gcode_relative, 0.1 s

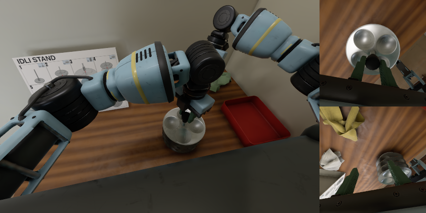R 545 -265 205, -23 33 -92, -81 -59 -1, 70. L 369 -152 194, 0 0 -100, -91 -41 0, 32. Base. Camera 156 -14 562, 58 -12 -80, -20 -98 0

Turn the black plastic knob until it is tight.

T2 G91 G1 X-0.3 Y0.0 Z-0.1 A0.1 B0.0 C-0.2 S50.2
